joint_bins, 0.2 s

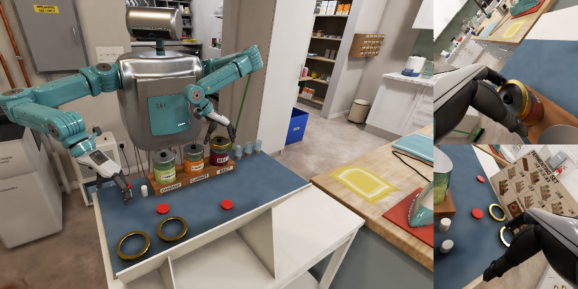R joints 72 70 -69 104 84 -54 -2, 503 -319 1025, 0 0 -100, 83 56 0, 96, tips 15 -12 123, 21 101 126, 4 106 125. L joints 115 11 -113 109 95 -103 166, 404 109 1047, 0 0 -100, -28 -96 0, 96, tips 15 12 123, 21 -104 125, 4 -106 126. Torso joints 356. Base. Camera 1086 -331 1480, -74 46 -49, 51 86 4

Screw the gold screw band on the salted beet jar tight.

128 128 128 128 128 128 128 255 128 128 128 128 128 128 128 128 128 128 128 128 128 128 128 129 255 128 127 128 128 130 128 128 130 128 128 128 128 128
